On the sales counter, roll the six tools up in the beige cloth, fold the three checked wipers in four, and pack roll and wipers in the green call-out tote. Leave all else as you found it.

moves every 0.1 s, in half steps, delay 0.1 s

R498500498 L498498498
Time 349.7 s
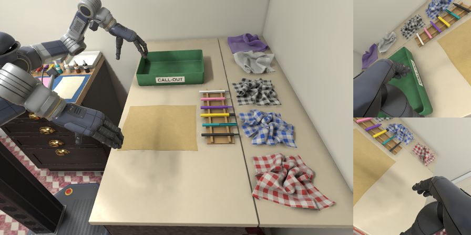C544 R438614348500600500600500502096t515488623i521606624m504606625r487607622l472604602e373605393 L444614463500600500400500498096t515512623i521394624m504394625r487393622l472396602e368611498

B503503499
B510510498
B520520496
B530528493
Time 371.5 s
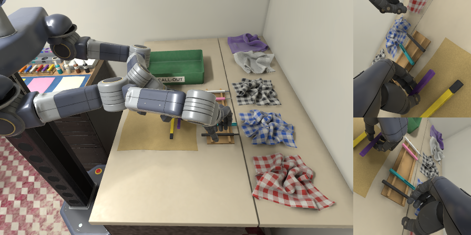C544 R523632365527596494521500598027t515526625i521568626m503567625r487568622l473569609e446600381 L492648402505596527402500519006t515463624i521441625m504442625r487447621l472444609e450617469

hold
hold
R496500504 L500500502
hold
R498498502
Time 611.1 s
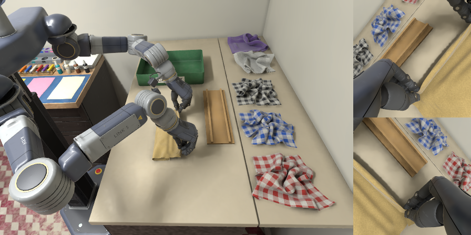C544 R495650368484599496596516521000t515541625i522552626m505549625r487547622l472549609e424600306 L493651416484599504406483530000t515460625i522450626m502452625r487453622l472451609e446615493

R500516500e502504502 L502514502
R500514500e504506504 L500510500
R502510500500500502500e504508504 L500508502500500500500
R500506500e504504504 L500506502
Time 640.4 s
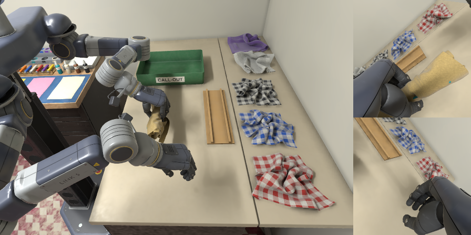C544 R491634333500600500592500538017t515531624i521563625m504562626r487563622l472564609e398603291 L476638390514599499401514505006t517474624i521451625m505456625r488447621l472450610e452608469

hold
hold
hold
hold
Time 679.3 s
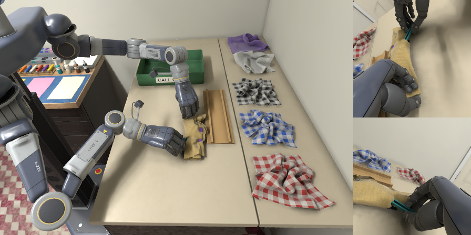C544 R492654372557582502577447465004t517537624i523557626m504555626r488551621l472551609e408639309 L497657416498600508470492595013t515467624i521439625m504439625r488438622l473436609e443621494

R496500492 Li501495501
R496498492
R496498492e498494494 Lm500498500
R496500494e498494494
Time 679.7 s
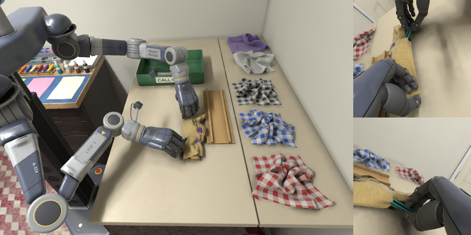C544 R492654370557582502577447465004t517537624i523557626m504556626r488551621l472551609e407639308 L497657416498600508470492595014t515467624i521439625m504439625r488438622l473436609e443621494

R496500494e496498498 Li500496501
Re498500500
Lm500500501
Li500497501
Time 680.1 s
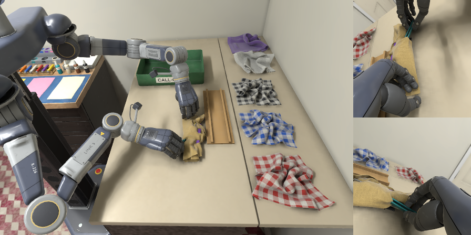C544 R491654369557582502577447465004t517537624i523557626m503556626r488551621l472551609e406638307 L497657416498600508470492595014t515467624i521438625m504437625r488438622l473436609e443621494

Lm500501501
hold
hold
Lm500501500
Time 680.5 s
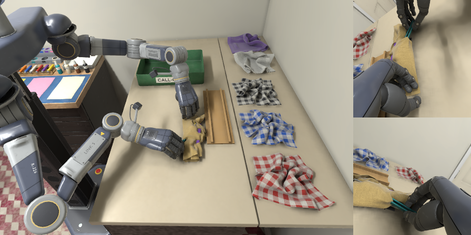C544 R491654369557582502577447465004t517537624i523557626m503556626r488551621l472551609e406638307 L497657416498600508470492595014t515467624i521438625m504438626r488438622l473436609e443621494

Li500498501
hold
Lm500501500
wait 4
Lm500502500
Li500498501
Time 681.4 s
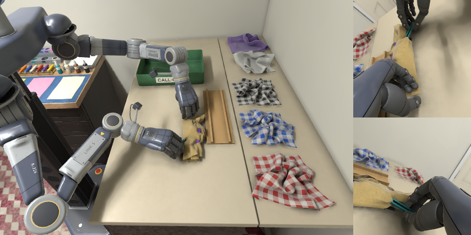C544 R491654369557582502577447465004t517537624i523557626m503556626r488551621l472551609e406638307 L497657416498600508470492595014t515467624i521439626m504439625r488438622l473436609e443621494

hold
hold
Li500498500
hold
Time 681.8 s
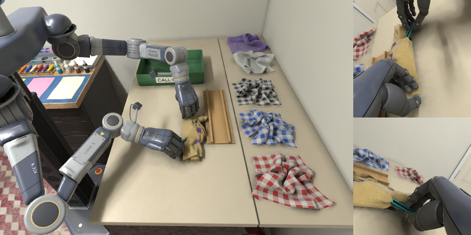C544 R491654369557582502577447465004t517537624i523557626m503556626r488551621l472551609e406638307 L497657416498600508470492595013t515467624i521439626m504439626r488438622l473436609e443621494

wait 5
Lm500500499
hold
Li501498501
hold
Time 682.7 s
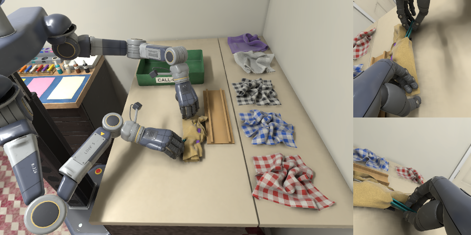C544 R491654369557582502577447465004t517537624i523557626m503556626r488551621l472551609e406638307 L497657416498600508470492595013t515467624i521439625m504439625r488438622l473436609e443621494

hold
hold
Li500499500m500500501
hold
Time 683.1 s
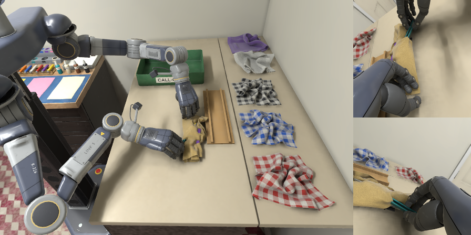C544 R491654369557582502577447465004t517537624i523557626m503556626r488551621l472551609e406638307 L497657416498600508470492595013t515467624i522439626m504439625r488438622l473436609e443621494

hold
hold
R498500498
R496500496 Lm500499501
R496498496
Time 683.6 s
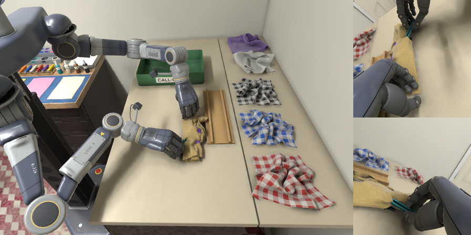C544 R491655369557582502577447465004t517537624i523557626m503556626r488551621l472551609e406638307 L497657416498600508470492595013t515467624i521439625m504440625r488438622l473436609e443621494

R496498496 Li499500501
R496498496
R496500496
R498500494
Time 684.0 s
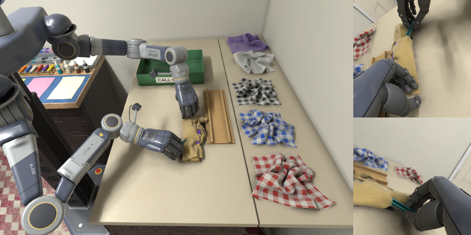C544 R491654368557582502577447465004t517537624i523557626m503556626r488550621l472551609e405638307 L497657416498600508470492595013t515467624i521439626m504440625r488438622l473436609e443621494

R498498494 Lm500499500
R496498496
R496500496
R496500494 Li501499500
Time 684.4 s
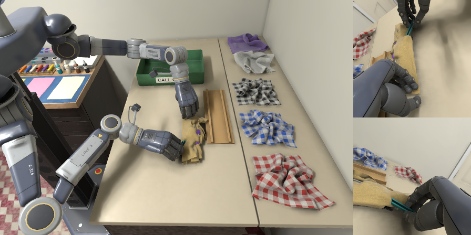C544 R490654367557582502577447465004t517537624i523557626m503556626r488550621l472551609e404638306 L497657415498600508470492595013t515467624i520440626m504439625r488438622l473436609e443621494

R496498494
R496498494500502500500
R496500492 Li500499500
R496500490
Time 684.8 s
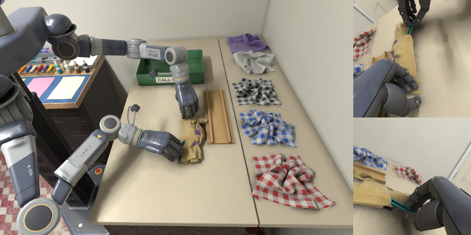C544 R490654366557582502577447465004t517537624i523557626m503556626r488550621l472551609e403638305 L497657415498600508470492595014t515467624i521439626m504438625r488438622l473436609e443621494

Lm500501500
R496498492 Lm500502500
R496498492 Li500501500
R496500490
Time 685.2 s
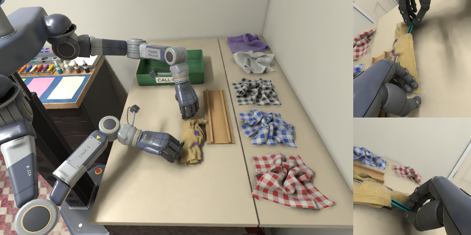C544 R489654365557582502577447465004t517538624i523557626m503556626r488549621l472551609e402638305 L497657415498600507470492595014t515467624i521438626m504439625r488438622l473436609e443621494

R498500490
R498498490e498492494 Li499503499
R496498490
Li499504499
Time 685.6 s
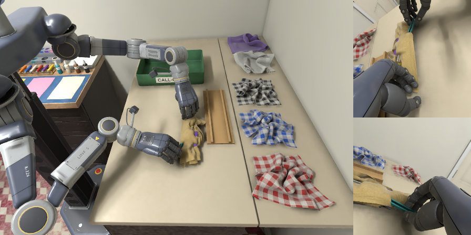C544 R489654364557582502577447465004t517538624i523557626m503556626r488549621l472551609e401637304 L496657415498600507470492595014t515467624i522436626m504439625r488438622l473436609e443621494

R496498492 Li499505499
R496498494 Li500504499
Lm500499500
R498500500
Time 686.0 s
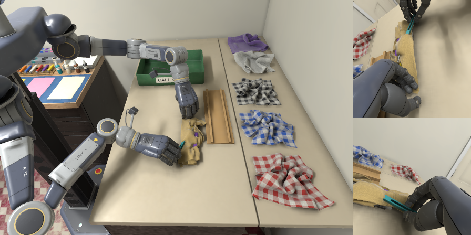C544 R488654362557582502577447464004t517538624i523557626m503556626r488549620l472551609e399637303 L497657415498600508470492595012t515467624i521440625m504440625r488438622l473436609e443621494

hold
Li500501500
hold
Lm500498501
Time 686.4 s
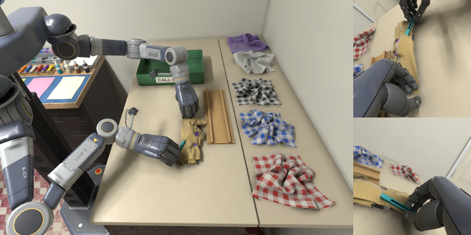C544 R488654362557582502577447464004t517538624i523557626m503556626r488549620l472551609e399637303 L497657416498600508470492595012t515467624i521441625m504440625r488438622l473436609e443621494

Li500500501
hold
L498508506m500497501
R498500504 Li500499500
L498508504
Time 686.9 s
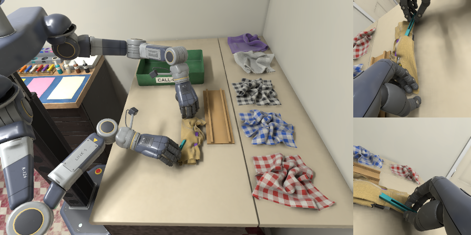C544 R488654362557582502577447464004t517538624i523557626m503556626r488549620l472551609e399637303 L497657416498600508470492595012t515467624i521441625m504439625r488438622l473436609e443621494

hold
hold
Li500498501
hold
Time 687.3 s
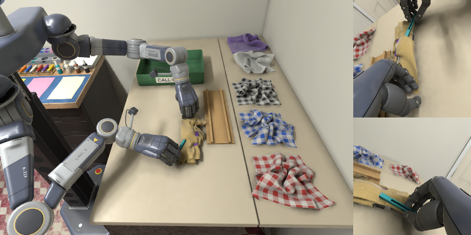C544 R488654363557582502577447464004t517538624i523557626m503556626r488549620l472551609e399637303 L497657416498600508470492595013t515467624i521440625m504439625r488438622l473436609e443621494

hold
hold
L498506504
Li500497501m499499500
hold
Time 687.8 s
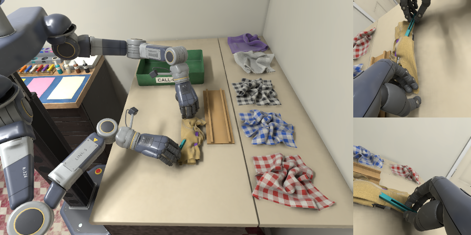C544 R488654363557582502577447464004t517538624i523557626m503556626r488549620l472551609e399637303 L497657416498600508470492595013t515467624i521440625m504439625r488438622l473436609e443621494

hold
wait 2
Lm501499501
Li500497501
hold
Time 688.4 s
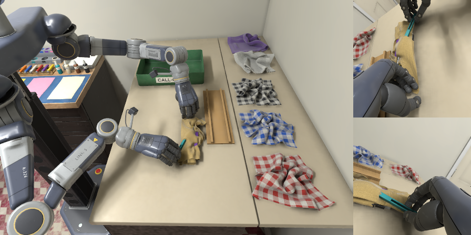C544 R488654363557582502577447464004t517538624i523557626m503556626r488549620l472551609e399637303 L497657416498600508470492595013t515467624i521440625m503439625r488438622l473436609e443621494

hold
R498498498 Li500496501m500499500
R496498494 Lm499500500
R493498486 Lm500501500
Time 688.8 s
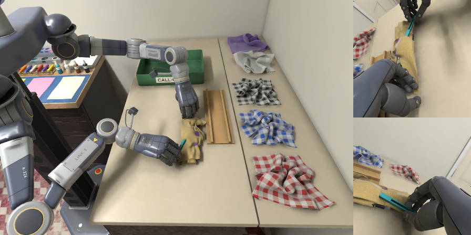C544 R488654362557582502577447464004t517538624i523557626m503556626r488549620l472551609e399637303 L497657416498600508470492595013t515467624i521440625m504439626r488438622l473436609e443621494

R491498482 Lm500501500
R489498480 Li501496501
R489496478 Lm500499500
R489496478e477486485 Lm500499500
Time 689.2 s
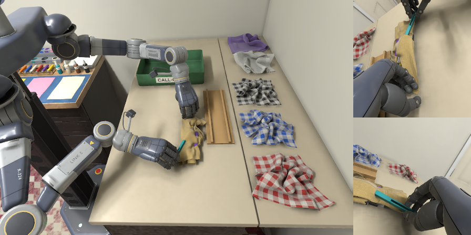C544 R486654358557582502577447464004t517538624i523557626m503556626r488549620l472551609e393636300 L497657416498600508470492595013t515467624i521440625m504440625r488438622l473436609e443621494

R489498478e479486485
R491498478e476488487 Li500496501
R491496478e476490489
R489496480e474490489
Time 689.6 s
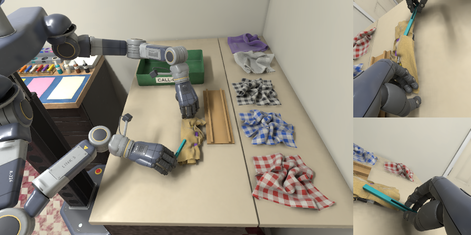C544 R484654353557582502577447464004t517538624i523557626m503556626r488549620l472551609e388633297 L497657416498600508470492595013t515467624i521439625m504439625r488438622l473436609e443621494

R489498480e476490489
R489498480 Li500496501
R489498478
R491496482
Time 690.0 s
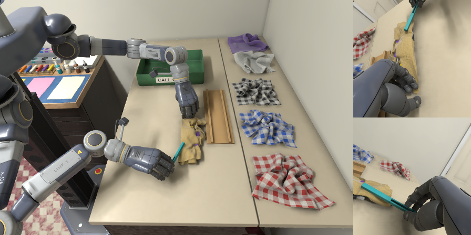C544 R482653348557582502577447464004t517538624i523557626m503556626r488549620l472551609e382631294 L497657416498600508470492595013t515467624i521439625m504439625r488438622l473436609e443621494

R494498488
R496498496
R498500498
Lm500501500
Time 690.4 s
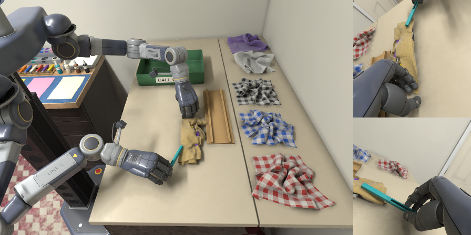C544 R481653345557582502577447465004t517538624i523557626m503556626r488549620l472551609e380630294 L497657416498600508470492595013t515467624i521439625m504439625r488438622l473436609e443621494

hold
hold
Lm500499500
Re492522510 Lm500499500
Re479552527
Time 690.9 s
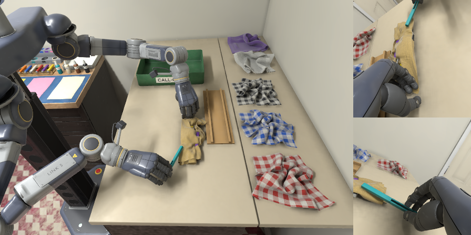C544 R481653345557582502577447465004t517538624i523557626m503556626r488549620l472551609e379632295 L497657416498600508470492595013t515467624i521440625m504440625r488438622l473436609e443621494

R498498502e474566539
Re474568545 Li500495501
Re476566549
Re478562553
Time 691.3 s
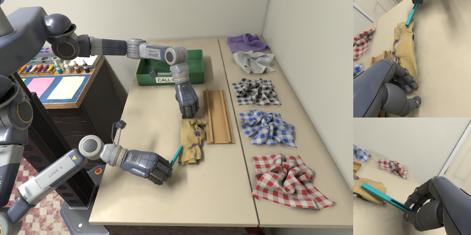C544 R481653345557582502577447464004t517538624i523557626m503556626r488549620l472551609e374643301 L497657416498600508470492595013t515467624i521439625m504439625r488438622l473436609e443621494

Re482558557 Li500495502
Re484554561
Re485550565
Re489546568
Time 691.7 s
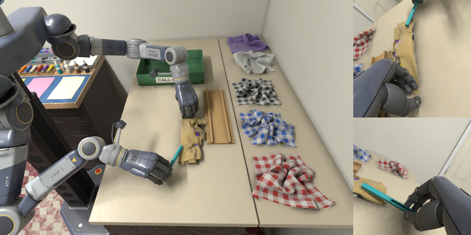C544 R481653345557582502577447464004t517538624i523557626m503556626r488549620l472551609e370656314 L497657416498600508470492595013t515467624i521439625m504439625r488438622l473436609e443621494

Re493544570
R500500498e498528546
R502496494502498502500e506504508
R505496486502494506500
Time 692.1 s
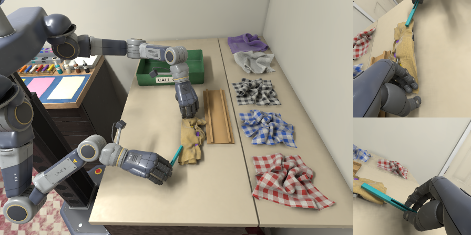C544 R481653345557582502577447464004t517538624i523557626m503556626r488549620l472551609e368664327 L497657416498600508470492595013t515467624i521439626m504439625r488438622l473436609e443621494

R509494478502492508500 L498508502
R511490468504490512500
R513488464505488514500
R515488463503488516500
